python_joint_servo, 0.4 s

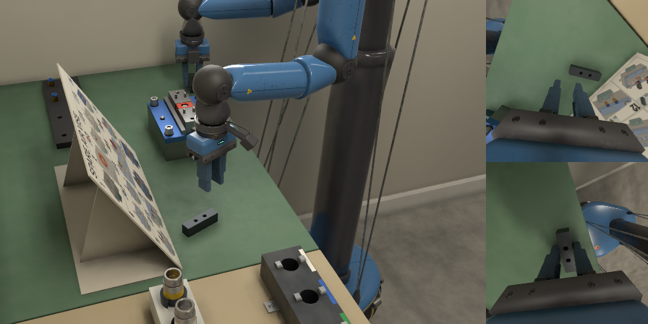R joints 11 -24 111 0 -87 -94, 276 -254 879, 0 0 -100, -99 12 0, 29. L joints 20 -9 111 0 -103 -80, 362 320 952, 0 0 -100, 86 50 0, 27. Torso joints 841. Base. Camera 611 1295 1711, -25 -78 -58, -96 28 4
right.servo_j([0.193, -0.423, 1.933, -0.002, -1.511, -1.640])
right.gripper.move(0.029)
left.servo_j([0.356, -0.150, 1.946, 0.003, -1.795, -1.399])
left.gripper.move(0.027)
torso.move(0.841)
base.move(0.000, 0.000, 0.000)

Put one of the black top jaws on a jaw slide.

right.servo_j([0.188, -0.424, 1.949, -0.002, -1.526, -1.630])
right.gripper.move(0.010)
